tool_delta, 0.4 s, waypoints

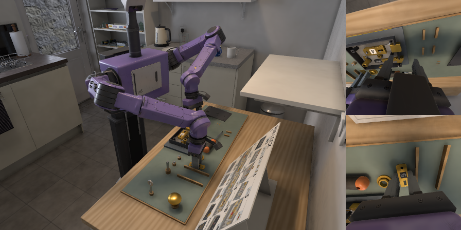R 84 657 717, 0 100 0, -41 0 -91, 25. L 97 599 978, 13 98 -16, 78 0 62, 53. Base. Camera 679, -1 50 87, 100 3 0

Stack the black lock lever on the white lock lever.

R500500495500500500490 L509566501475486408500 B500500500
